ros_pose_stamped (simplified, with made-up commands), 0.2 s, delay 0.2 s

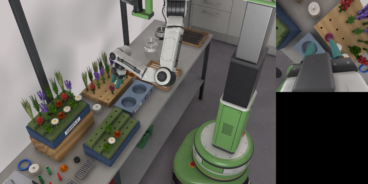R 620 227 901, 16 30 -94, 88 -47 0, 52. Base. Camera -285 1319 2192, 40 -59 -70, -85 -52 -5
pose: {position: {x: 0.6204, y: 0.2267, z: 0.9005}, orientation: {x: -0.845, y: -0.505, z: -0.150, w: 0.090}}
gripper: {position: 0.0516}
base: {forward: 0.0000, left: 0.0000, turn_left: 0.000}

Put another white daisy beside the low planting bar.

pose: {position: {x: 0.6538, y: 0.1713, z: 0.8901}, orientation: {x: -0.850, y: -0.497, z: -0.151, w: 0.089}}
base: {forward: -0.0001, left: 0.0001, turn_left: 0.000}
